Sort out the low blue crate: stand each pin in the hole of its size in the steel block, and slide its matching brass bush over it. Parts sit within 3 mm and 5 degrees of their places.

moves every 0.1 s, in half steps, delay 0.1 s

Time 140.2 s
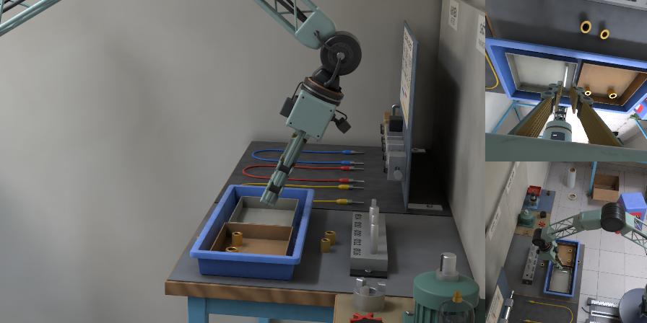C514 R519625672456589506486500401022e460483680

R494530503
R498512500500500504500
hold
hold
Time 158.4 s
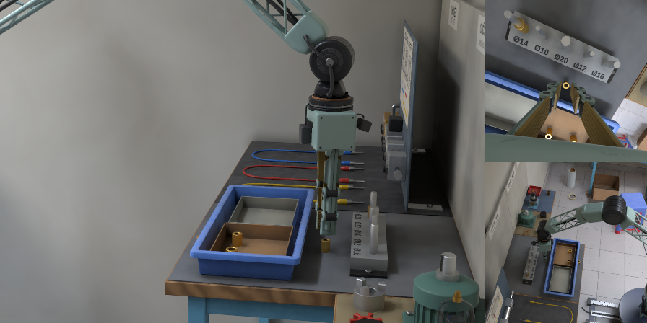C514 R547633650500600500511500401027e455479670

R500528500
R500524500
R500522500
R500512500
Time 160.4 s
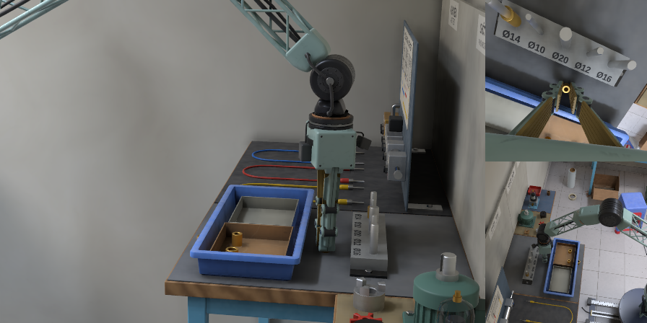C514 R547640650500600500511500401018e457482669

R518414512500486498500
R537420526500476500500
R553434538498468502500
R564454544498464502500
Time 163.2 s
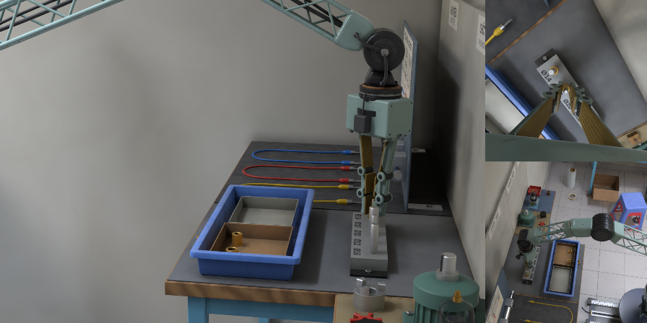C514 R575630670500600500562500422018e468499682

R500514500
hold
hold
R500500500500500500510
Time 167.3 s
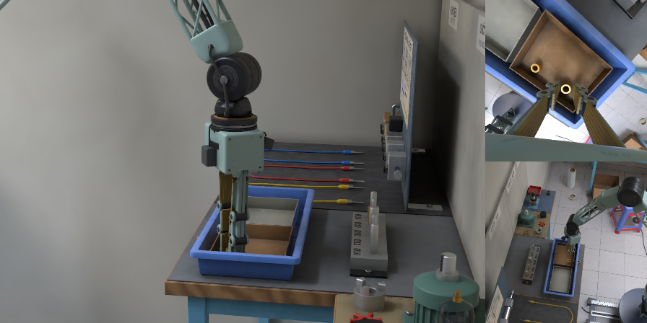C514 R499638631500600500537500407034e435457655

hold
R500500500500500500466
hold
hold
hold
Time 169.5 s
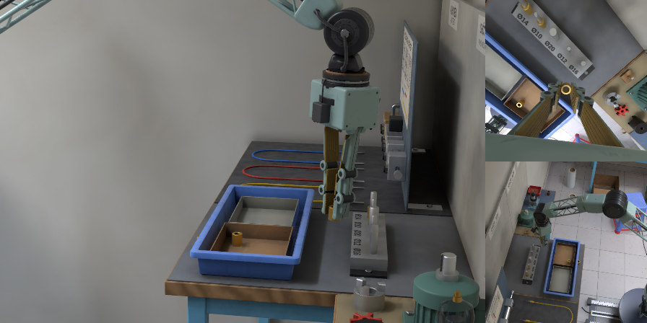C514 R552615629497600501546502411024e451477659

R596480496497496492500
R564506498
R530534496500498496500
R508530497
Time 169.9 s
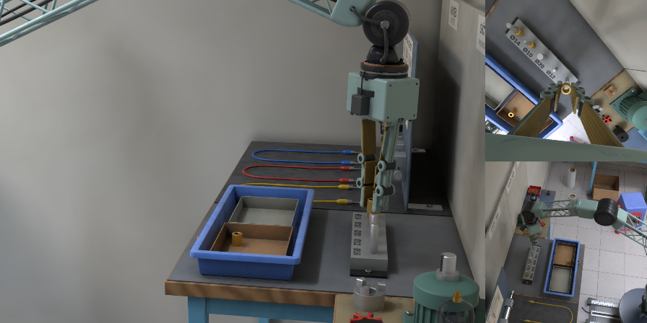C514 R569614629499600500549501413024e461494659

R500514500
hold
R500502500
hold
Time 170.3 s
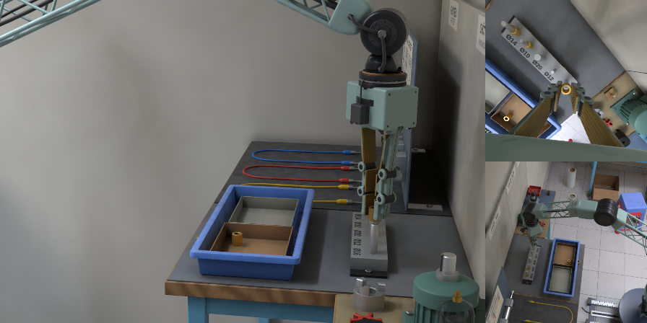C514 R569616629500600500549500413024e461493659

hold
R500506500
R500512500
R502518500
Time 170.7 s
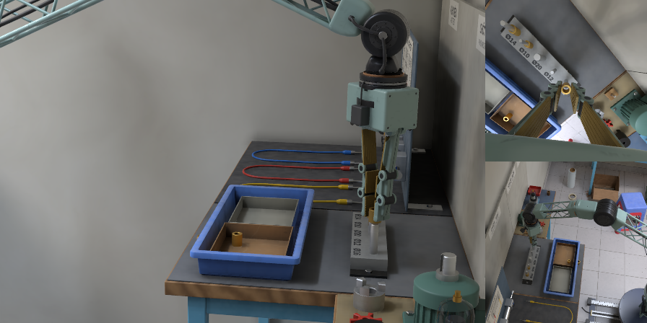C514 R569617629500600500549500413024e461494659

R502520500
R500524500
R500528500
R500530500
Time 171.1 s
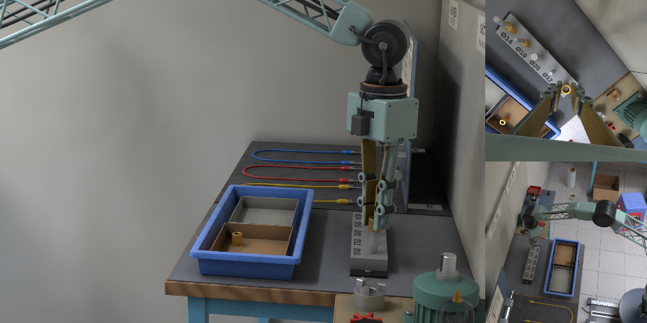C514 R569622629500600500549500413024e462496659

R500530500
R500530500
R500530500
R498528500
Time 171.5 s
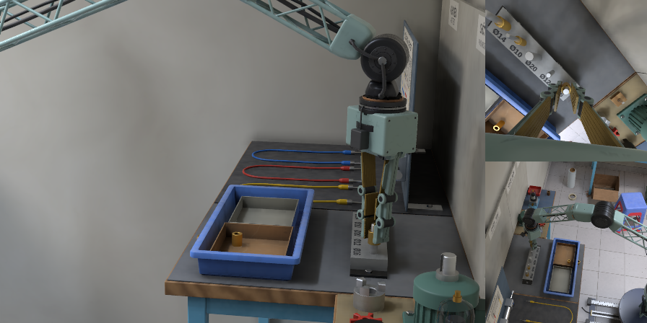C514 R569629629500600500549500413024e464500658

R498524500
R500514500
hold
hold
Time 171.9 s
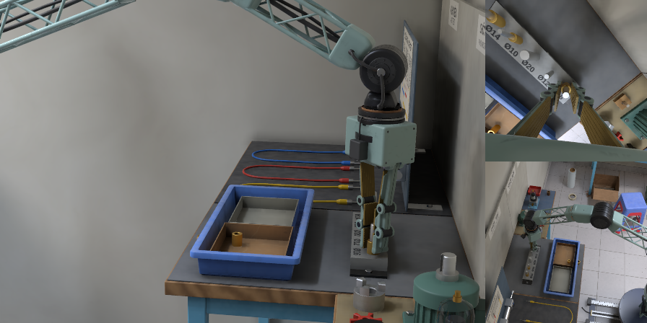C514 R569633629500600500549500413024e464502658

R500500500500500500510
R500500500500500500508
hold
hold
hold
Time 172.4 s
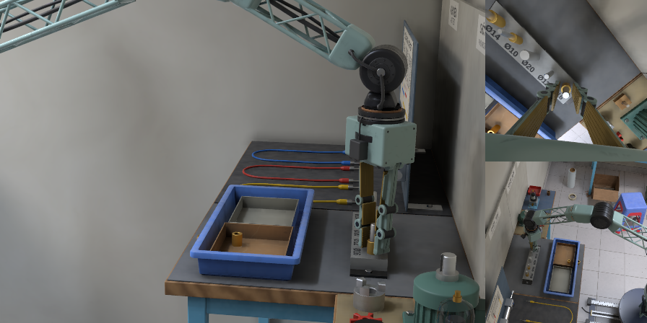C514 R569633629500600500549500413032e464502658

hold
R500468500
R498436500500502500500
R486410504500512500497
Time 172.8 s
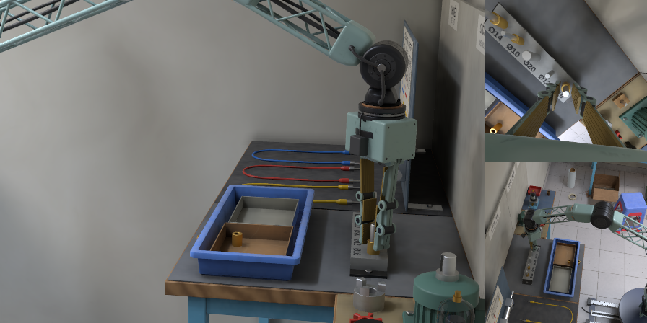C514 R569628629500600500549500413032e464500658

R471416512502522500500
R448444521503528506500
R429478527506532513500
R421510530506534517500
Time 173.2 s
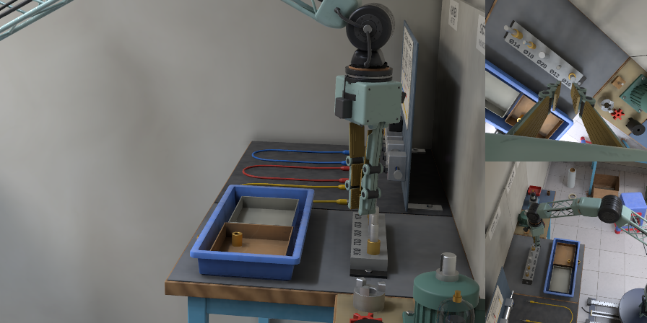C514 R560613632499600501533501406029e457485660

R415518531506534519500
R415520533505532522500
R415524531505532524500
R415524533505534524500
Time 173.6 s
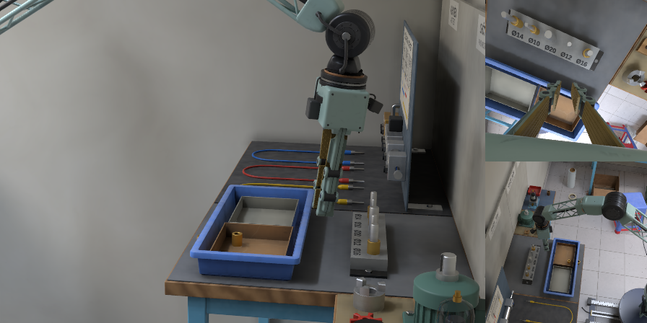C514 R540618639486599506504507400029e452477662

R415522531503534522500
R415522533501532524500
R415522533501532524500
R417524530501532524500
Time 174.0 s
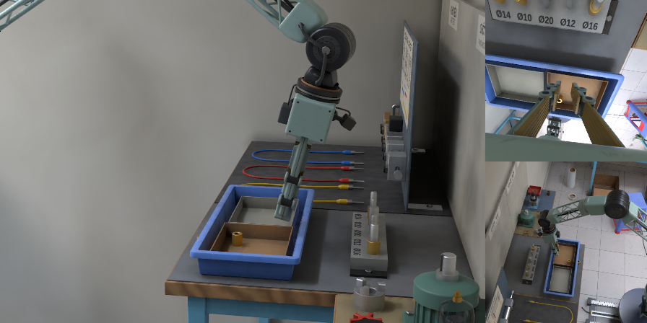C514 R521623646475596511477506403029e450473662

R419522528499530524500
R440532524500522520500
R462536517502512516500
R483526506501506512500
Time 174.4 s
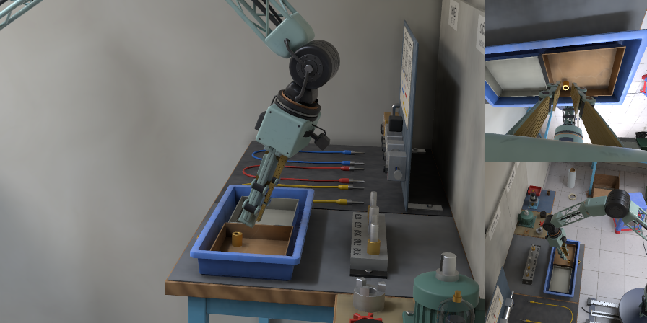C514 R508628650466593515461501408029e449473662

R494510503
hold
hold
R496514500
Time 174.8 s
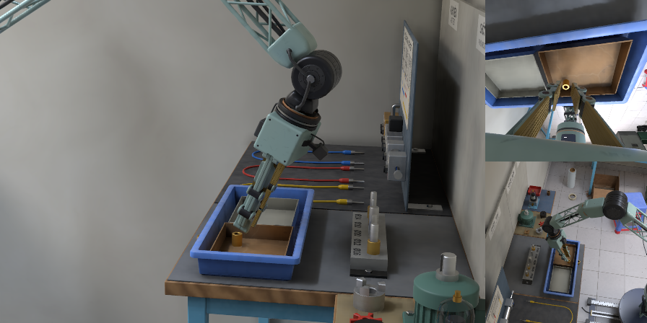C514 R507630651463591516460500408029e452476661

R490526503
R487530506
R489526505
R491524505
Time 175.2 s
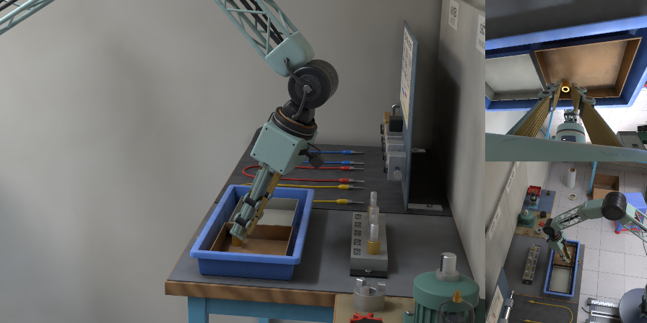C514 R505635652462591516460500408029e453478661

R493522505
R494512503
hold
hold
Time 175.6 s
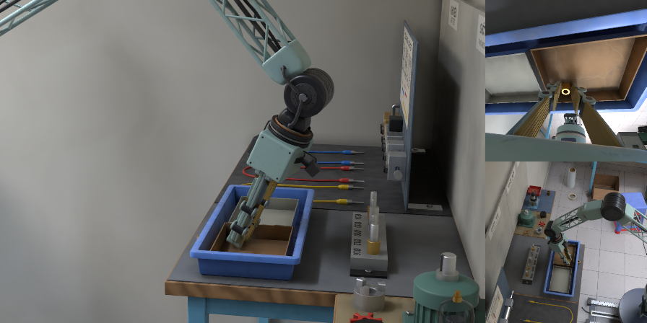C514 R503639652462591516460500408029e453479661

R500500500500500500471
hold
hold
hold
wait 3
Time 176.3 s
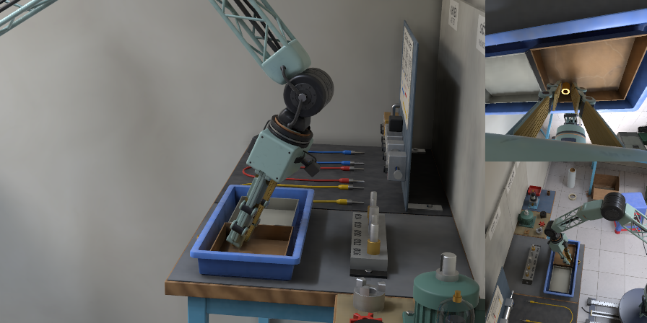C514 R503639652462591516460500408026e453479661

hold
hold
hold
R510476499500506498500
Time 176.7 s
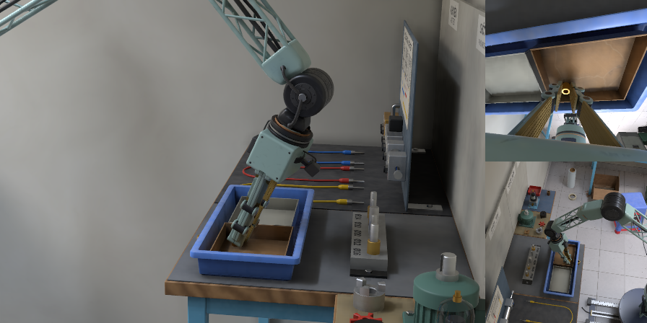C514 R503639652462591516460500408020e453479661

R520454496498512498500
R537454491496522497500
R553472489496532497500
R561480486496538497500
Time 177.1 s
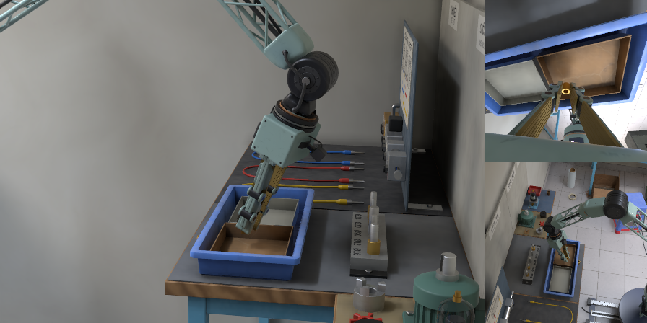C514 R509631651467593518448498414020e451476661

R561480486497538494500
R561478488497538494500
R563480488497538494500
R563480488497538494500
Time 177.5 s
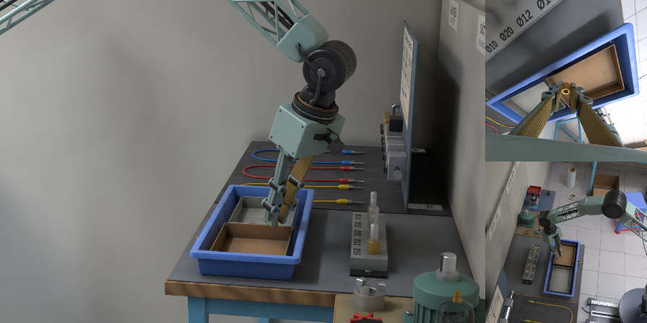C514 R523626649475594524426497433020e452479658

R561480486499538494500
R563478486501538494500
R565478486501538494500
R565478488501538496500
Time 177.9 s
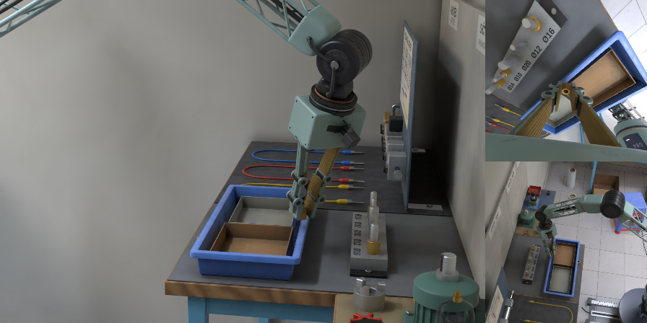C514 R537621646484594529410498457020e453482654

R565478488503538496500
R565478486503538496500
R565478486505540495500
R567478486505540495500
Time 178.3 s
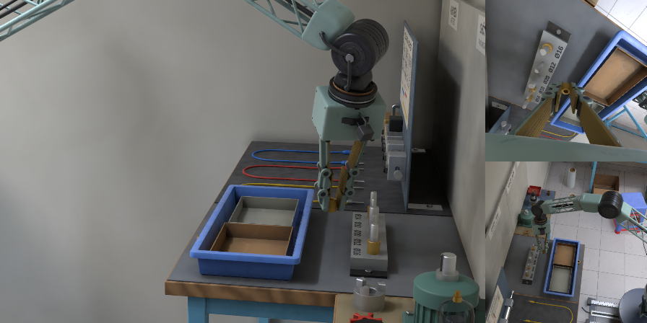C514 R551616644494594534401500484020e455486651

R567478486505538495500
R567480488508536497500
R565484488510536497500
R545510490508524497500
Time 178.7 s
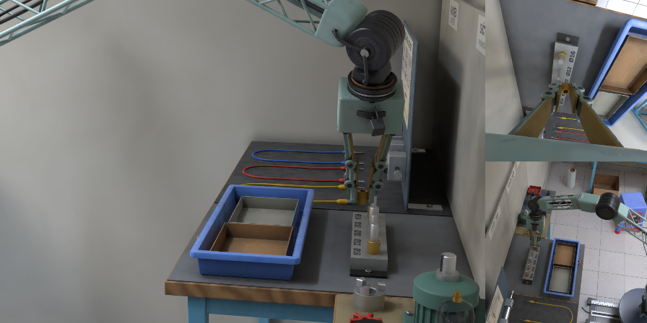C514 R566611641505592538401500513020e457493648

R522532495504512498500
R508530499
R502512500
hold
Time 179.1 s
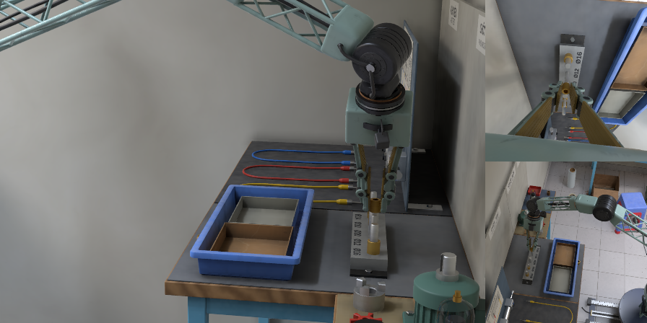C514 R570616640508591540402499521020e459499646

R500500500
R500502500500500500500
hold
hold
